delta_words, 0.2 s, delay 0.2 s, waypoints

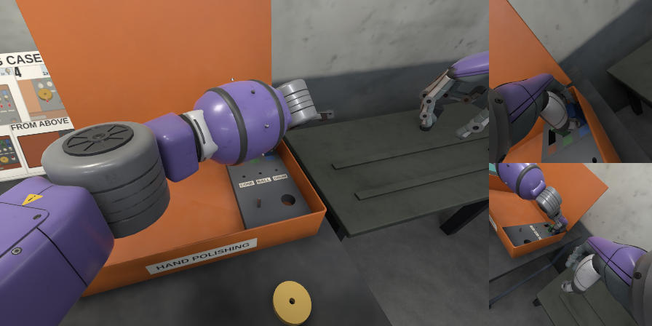R 329 210 310, 0 100 0, -65 0 76, 31, tips 15 24 125, 23 70 126, 6 69 125, -10 40 66. L 61 380 480, -5 99 13, 25 14 -96, 30, tips 15 -22 125, 24 -67 126, 6 -67 125, -10 -43 56. Base. Head -12 44. Camera 453, 0 69 72, 100 0 0

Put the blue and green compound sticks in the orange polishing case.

R right 0 tipaway 0 close 1t500500500i500500500m500500500r500500500 L left 1 down 1 tipaway 0 close 14t500490498i499505499m500504499r500500500 B500500500 E500500
